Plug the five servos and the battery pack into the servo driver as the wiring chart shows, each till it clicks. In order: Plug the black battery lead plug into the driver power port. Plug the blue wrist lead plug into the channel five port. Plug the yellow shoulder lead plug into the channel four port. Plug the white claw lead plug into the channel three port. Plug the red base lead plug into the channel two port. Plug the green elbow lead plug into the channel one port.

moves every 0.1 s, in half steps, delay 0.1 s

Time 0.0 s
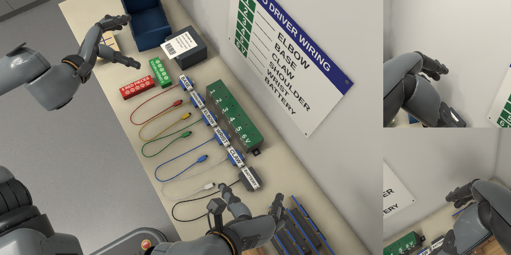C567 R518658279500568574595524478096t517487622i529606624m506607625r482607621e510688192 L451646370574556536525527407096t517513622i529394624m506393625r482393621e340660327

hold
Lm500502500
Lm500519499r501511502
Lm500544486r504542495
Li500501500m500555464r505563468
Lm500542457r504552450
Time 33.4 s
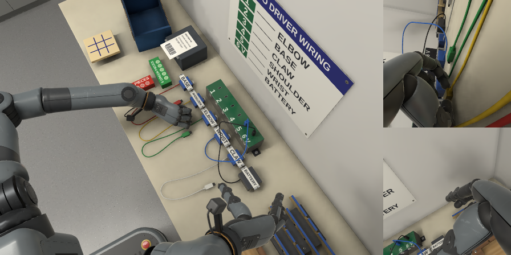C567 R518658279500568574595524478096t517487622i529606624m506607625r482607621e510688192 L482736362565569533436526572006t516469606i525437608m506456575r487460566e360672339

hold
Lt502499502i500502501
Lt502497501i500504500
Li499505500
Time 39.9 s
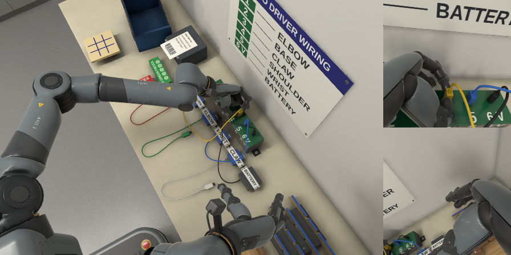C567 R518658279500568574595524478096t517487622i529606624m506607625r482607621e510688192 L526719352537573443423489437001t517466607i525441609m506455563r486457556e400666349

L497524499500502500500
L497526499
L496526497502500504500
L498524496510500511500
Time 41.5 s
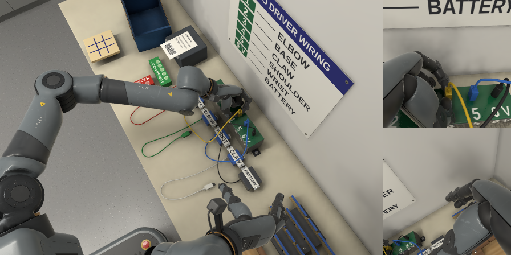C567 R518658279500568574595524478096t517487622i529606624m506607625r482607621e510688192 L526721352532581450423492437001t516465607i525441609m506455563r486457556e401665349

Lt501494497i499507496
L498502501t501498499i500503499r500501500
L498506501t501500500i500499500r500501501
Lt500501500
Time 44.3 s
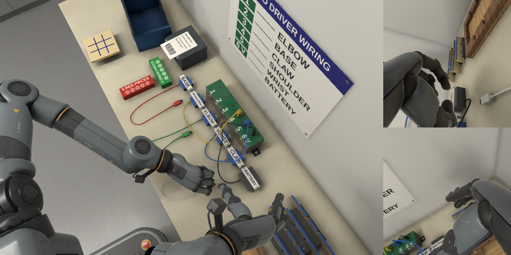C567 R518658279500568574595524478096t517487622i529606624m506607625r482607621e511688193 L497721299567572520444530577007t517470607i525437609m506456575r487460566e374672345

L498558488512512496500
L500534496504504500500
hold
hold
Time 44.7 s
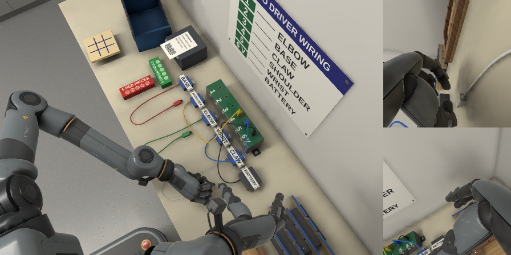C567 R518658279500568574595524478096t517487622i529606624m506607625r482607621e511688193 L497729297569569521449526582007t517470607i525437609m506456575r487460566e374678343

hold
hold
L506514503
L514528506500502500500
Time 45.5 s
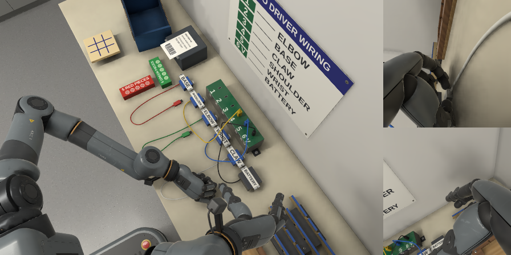C567 R518658279500568574595524478096t517487622i529606624m506607625r482607621e511688193 L500735298570569521450526582006t516469607i525437609m506456575r487460566e376684341

L498508501
Lt502502501
Lt502499501i500503500
Lt501497501i499505500
Lt501496501
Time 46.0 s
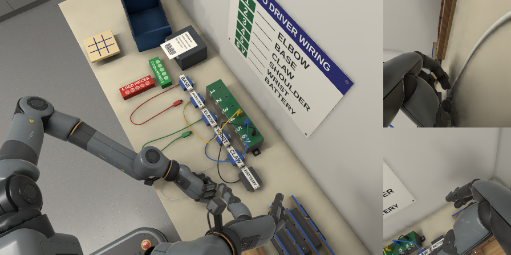C567 R518658279500568574595524478096t517487622i529606624m506607625r482607621e511688192 L500735298570569521450526582006t516469607i525438609m506456575r487460566e376684341

Li499505500
Lt501502500i500501500
Lt501499498i500503498m500500499r500500499
Lt502496497i500505497m500500497r500500497
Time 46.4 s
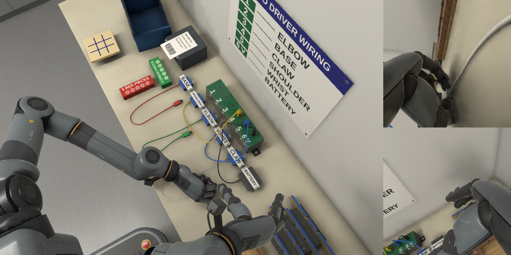C567 R518658279500568574595524478096t517487622i529606624m506607625r482607621e511688192 L500735298570569520450526582003t516467607i525440609m506456574r487460566e376684341

Lt502494497i500507496
Li500506498m500500497r500500497
Li499507498m500500497r500500497
Lm500500497
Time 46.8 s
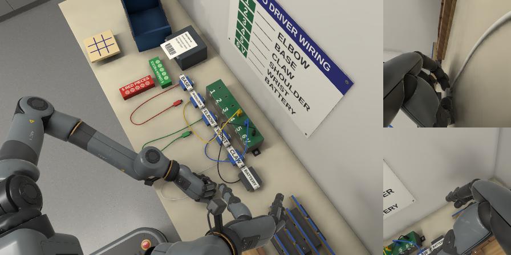C567 R518658279500568574595524478096t517487622i529606624m506607625r482607621e511688192 L500735298570569520450526582001t517466606i525441608m506456571r487460563e376684341

Lm500500497r500500497
Lt501494498m500500497r500500497
L499504503498500501500t501492497i499509496m500500497
L500484504495496503500t503485493i499514492m500500497r500499498
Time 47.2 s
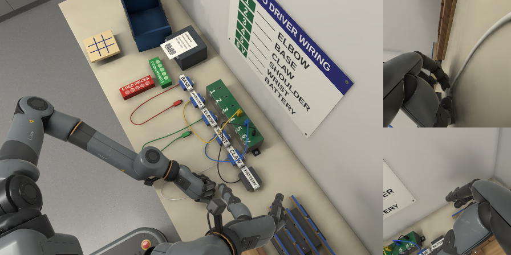C567 R518658279500568574595524478096t517487622i529606624m506607625r482607621e511688192 L500735298570569520450527582001t517466607i525441608m506456567r487459559e376684341

L501458506490490503500t503482491i498518489m500499498
L504432507477480508500t503483491i499516490m500499498r500499499
L506420515464470512500t503487494i499513493m500499498r500499498
L507416526457466513500t502491496i499509495m500499498
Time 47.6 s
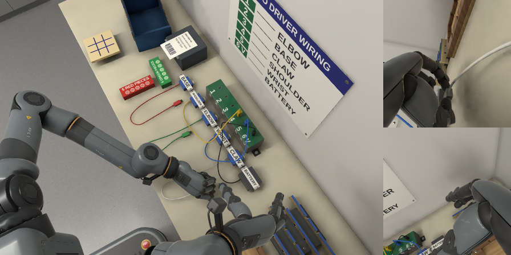C567 R518658279500568574595524478096t517487622i529606624m506607625r482607621e511688193 L500725300564575518440534572001t516466607i525442609m506455564r487458558e376675345

L507422535456464514500r500499499
L510428545456464514500t502492497i499508496
L511434555457464513500t503490496i499509495
L513440563457464513500t503491497
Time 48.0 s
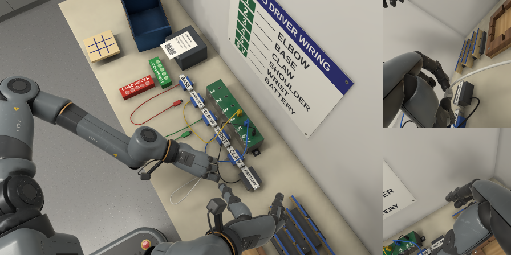C567 R518658279500568574595524478096t517487622i529606624m506607625r482607621e511688193 L501709308551586505420545541002t516466607i525442609m506454563r486457556e375662347

L511448569457464513500
L514456574457464513500
L515464580455464512500
L516472582455464512500
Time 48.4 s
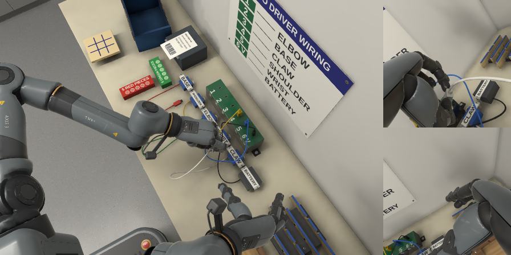C567 R518658279500568574595524478096t517487622i529606624m506607625r482607621e511688192 L504699324541590485409541499002t516466607i525442609m506454563r486457556e375650347

L518480583456464514500
L521488584456464516500t502489495i499510494m500501501e521478505
L520498582456466516500t503487494i499512493e531490507
L522510581456464514500t503485493i499514492e531508508
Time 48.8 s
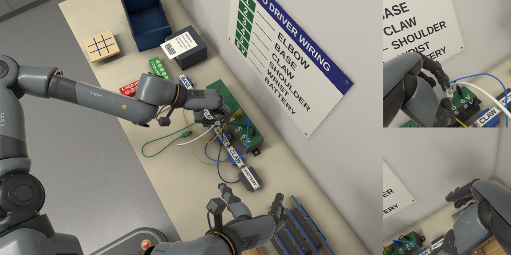C567 R518658279500568574595524478096t517487622i529606624m506607625r482607621e510688192 L509696341536586465409523465001t516466607i525442609m506455563r486457556e380645348

L525520577456464514500t504483491i499516490e539520509
L529530573456464514500t504482490i499517488e546530510
L530542566458466515500t504481489i498518487
L529558550468472512500t504480489i498519487
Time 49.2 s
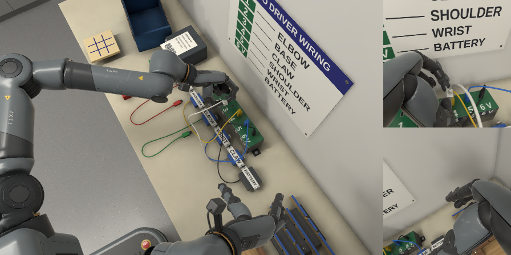C567 R518658279500568574595524478096t517487622i529606624m506607625r482607621e510688192 L516702356538575446421496439001t516466607i525442609m506455564r486457556e389651350

L528568537477480508500
L522562520488488504500
L510548506
L503528501
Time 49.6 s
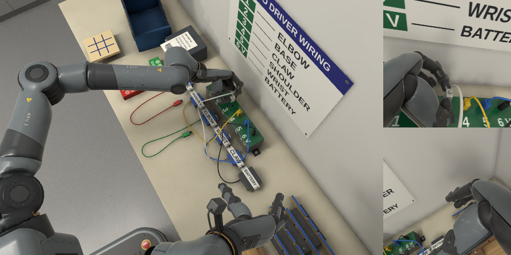C567 R518658279500568573595524478096t517487622i529606624m506607625r482607621e510688192 L521715361540571441427486433001t516466607i525442609m506455564r486457556e396659350

Lt504484492i499516490m500499499
Lt503488495i499512493r500499499
Lt503491496i499510495
hold
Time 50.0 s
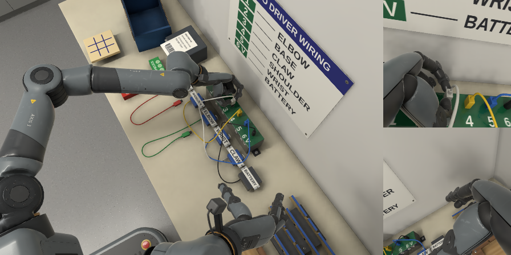C567 R518658279500568574595524478096t517487622i529606624m506607625r482607621e510688192 L521716361540571442427486433002t516466607i525442609m506454563r486456556e397660350

hold
L502502499498502501500
L502504499496504500500
L502506499
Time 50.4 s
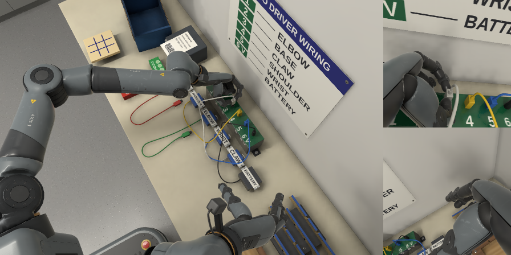C567 R518658279500568574595524478096t517487622i529606624m506607625r482607621e510688192 L521716361539570440426485434002t516466608i525442609m506454563r486456555e397661350

L499508498
L499508498500502500500
L498508501
L498510501
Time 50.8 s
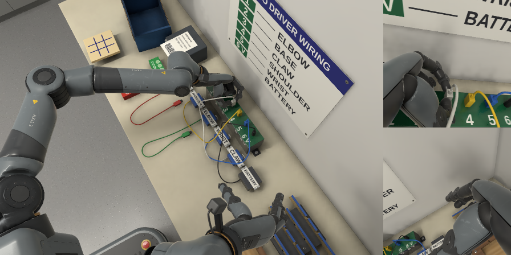C567 R518658279500568574595524478096t517487622i529606624m506607625r482607621e510688192 L521718361539570440425485435002t516466608i525442609m506454563r486456555e398662350

L500510500
L500510500t502489495i499511493m500501501r500501501
Lt502487494i499512492
Lt503485493i499514491
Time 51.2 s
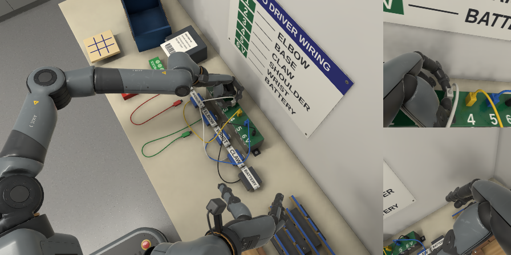C567 R518658279500568574595524478096t517487622i529606624m506607625r482607621e510688192 L521719361539570440425486435001t517466607i525442609m506455563r486457556e398662350

Lt503483492i499516490
Lt504481490i499518488
L499508498502502499500t504480489i499519487
L498512496505506497500
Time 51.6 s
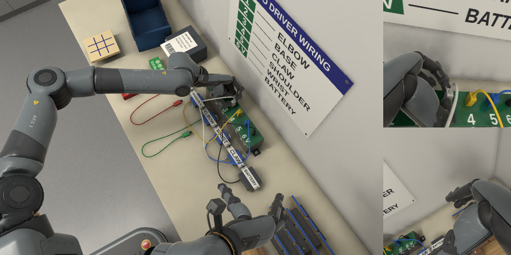C567 R518658279500568574595524478096t517487622i529606624m506607625r482607621e510688192 L521719361539570440425486435001t517466607i525442609m506455564r486457556e398662350

L498514496505508497500
L498516496504506498500t503480489
L498520496502504499500
L498522496
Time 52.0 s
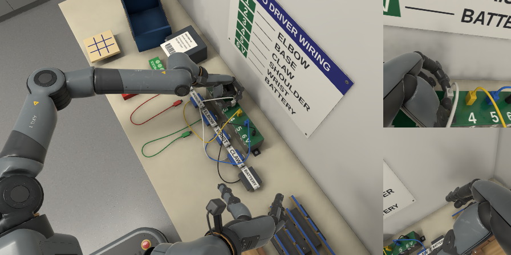C567 R518658279500568574595524478096t517487622i529606624m506607625r482607621e510688192 L521719361539571441422491438001t517466607i525442609m506455564r486457556e398663349

L496524497500502500500
L496528497
L498530496
L498528496499502503500
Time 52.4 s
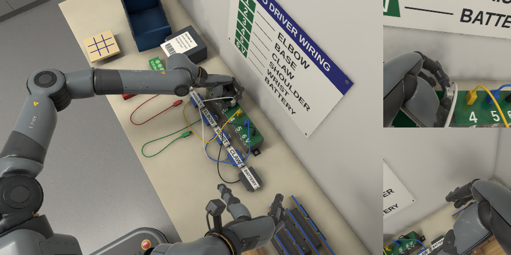C567 R518658279500568574595524478096t517487622i529606624m506607625r482607621e510688192 L521720361540571441422493438001t517466607i525442609m506455564r486457556e398664349

L496524497506502508500
L497524499516500514500
L497520499515500512500e501482502
hold
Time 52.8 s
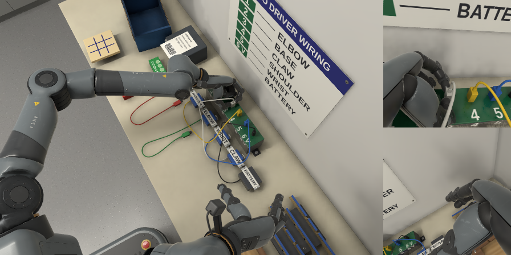C567 R518658278500568574595524478096t517487622i529606624m506607625r482607621e510688192 L521721361535578448422495438001t517466607i525442609m506455564r486457556e398661350

L497520499502500504500
hold
hold
L497512499
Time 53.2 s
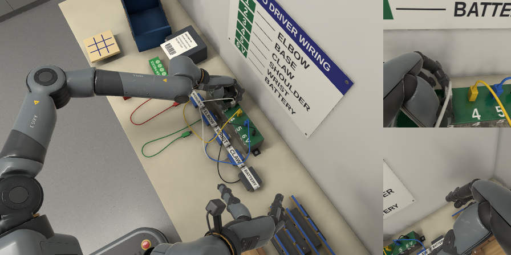C567 R518658278500568574595524478096t517487622i529606624m506607625r482607621e511688192 L521721361535579449422495438001t517466607i525442609m506455564r486457556e398661350

L497506499
L497502499
L497498499
L497498499
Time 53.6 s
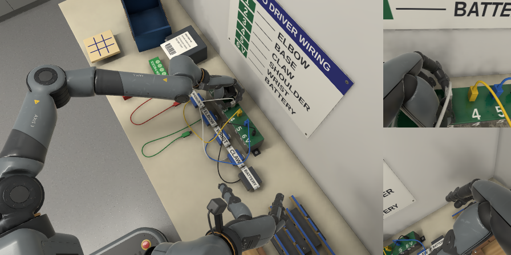C567 R518658279500568574595524478096t517487622i529606624m506607625r482607621e511688192 L521721361534579449422494438001t516466607i525442609m506455564r486457556e398660350

hold
hold
L497502499t502490496i499511494
L497506499t500501500i500501500
Li500499500
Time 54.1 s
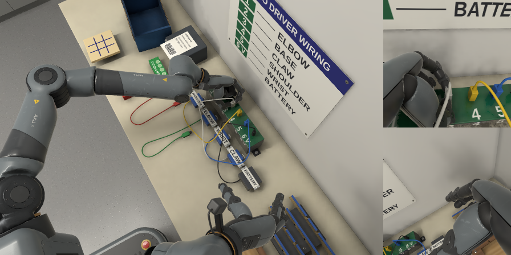C567 R518658279500568574595524478096t517487622i529606624m506607625r482607621e511688193 L521721361535579449422494438002t516466607i525441610m506455564r486457556e398661350

Lt500502500i500498500
Lt500502500i500498500
L498500501t500503500i500498500
L494488510t500502500i500498500
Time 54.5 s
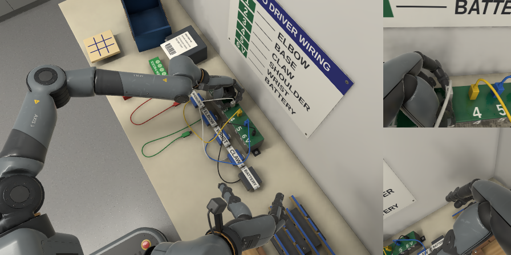C567 R518658279500568574595524478096t517487622i529606624m506607625r482607621e511688193 L520721361534579449422494438005t516468607i525438610m506455564r486457556e398661350

L487476523i500498499
L476464535510508497500
L467458540520516494500m500501505r500501505
L459456535531524491500t501501500m500500506r500503506
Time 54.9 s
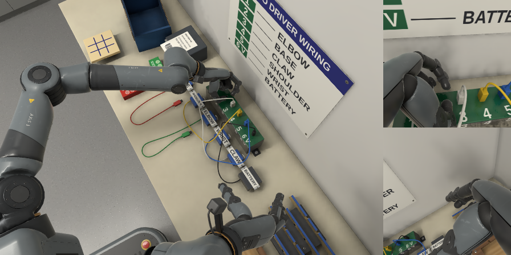C567 R518658279500568574595524478096t517487622i529606624m506607625r482607621e511688193 L516715368533582453418500442007t516470607i525437609m506456565r487458557e394657350

L456460528539532489500m500500506r500502508
L452464521544536489500m500500506
L448470516545536488500m500500505r500500504
L444478509545536488500m500500504
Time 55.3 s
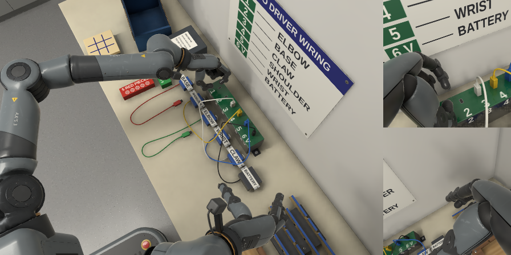C567 R518658279500568574595524478096t517487622i529606624m506607625r482607621e511688192 L504707375534591476408526471008t517470607i525437609m506456573r487460566e384652349

L439484505544534488500
L437492501544536488500i500501500
L437500497544536488500
L438510494544536488500
